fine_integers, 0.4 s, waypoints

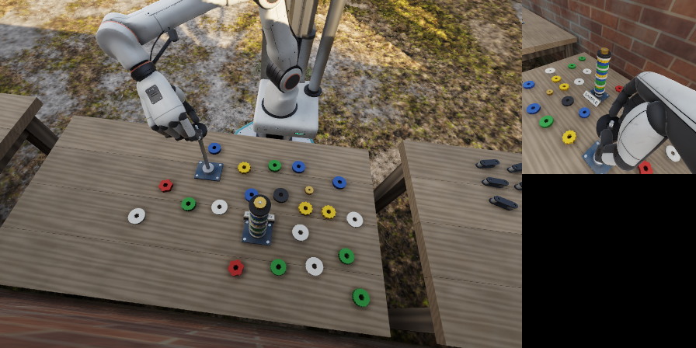R 453 -245 258, -17 38 -91, 91 41 0, 16, tips 24 40 154, 25 93 155, 9 62 104, -14 58 93, -30 56 84. Base. Camera 922 -24 853, -49 -2 -87, -11 99 4
45266,-24541,25751,-15049,-23170,-3356,1567,2399,4037,15393,2460,9259,15540,885,6209,10428,-1383,5754,9314,-2979,5555,8411,0,0,0

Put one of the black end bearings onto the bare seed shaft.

45240,-24476,23818,-15054,-23171,-3361,1188,2372,3968,15462,2389,9106,15627,888,6209,10511,-1434,5733,9366,-2968,5554,8479,-5,-24,3
